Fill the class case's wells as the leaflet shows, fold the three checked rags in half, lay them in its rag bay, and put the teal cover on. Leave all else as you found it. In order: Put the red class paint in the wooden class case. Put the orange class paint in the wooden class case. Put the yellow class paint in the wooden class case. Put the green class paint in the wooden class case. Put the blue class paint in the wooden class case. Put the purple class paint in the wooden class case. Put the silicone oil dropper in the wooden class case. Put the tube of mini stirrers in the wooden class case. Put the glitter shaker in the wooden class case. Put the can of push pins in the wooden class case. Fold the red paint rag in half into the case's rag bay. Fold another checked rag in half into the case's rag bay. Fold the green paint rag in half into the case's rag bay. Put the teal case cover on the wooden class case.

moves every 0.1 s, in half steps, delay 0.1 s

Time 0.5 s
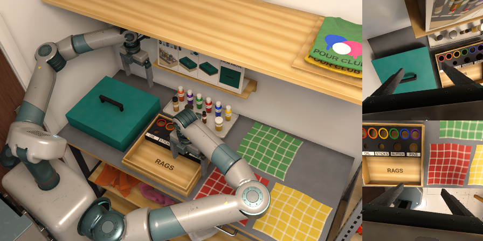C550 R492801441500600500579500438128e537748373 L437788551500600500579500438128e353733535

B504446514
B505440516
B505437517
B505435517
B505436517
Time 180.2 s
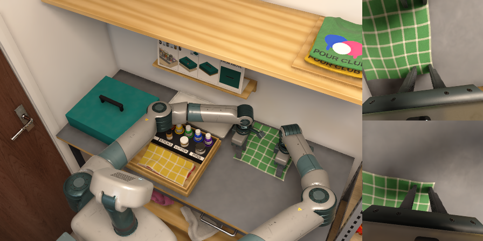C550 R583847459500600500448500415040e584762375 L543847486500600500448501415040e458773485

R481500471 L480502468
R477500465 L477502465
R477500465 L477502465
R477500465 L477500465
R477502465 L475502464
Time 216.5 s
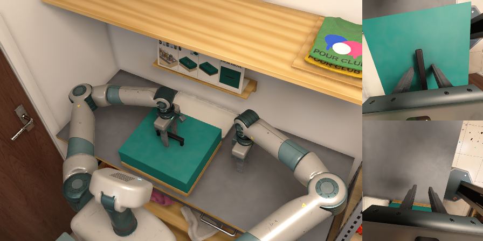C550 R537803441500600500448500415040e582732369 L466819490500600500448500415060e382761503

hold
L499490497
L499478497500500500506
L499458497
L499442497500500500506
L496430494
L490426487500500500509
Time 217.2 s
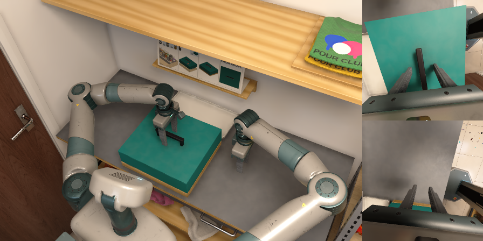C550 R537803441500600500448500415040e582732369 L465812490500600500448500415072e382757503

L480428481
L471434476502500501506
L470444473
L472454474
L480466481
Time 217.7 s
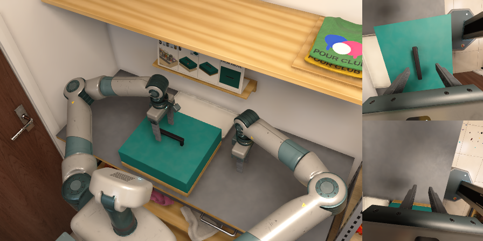C550 R537803441500600500448500415040e582732369 L460798486500600501448501415087e380751502

L484476487
hold
L496494494498500499503
hold
hold
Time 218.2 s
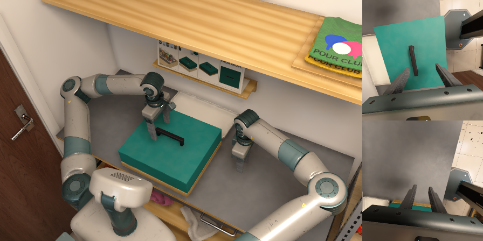C550 R537803441500600500448500415040e582732369 L458794484500600500448500415090e378749502

hold
hold
hold
hold
hold
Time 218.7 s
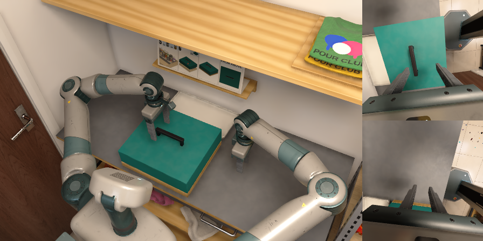C550 R537803441500600500448500415040e582732369 L458794484500600500448500415090e378749502

hold
hold
hold
hold
hold
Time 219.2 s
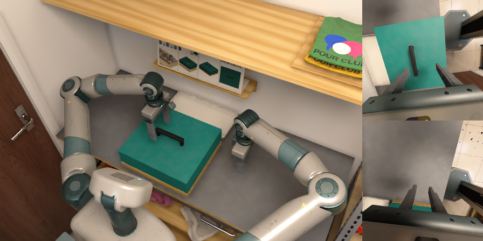C550 R537803441500600500448500415040e582732369 L458794484500600500448500415090e378749502

done
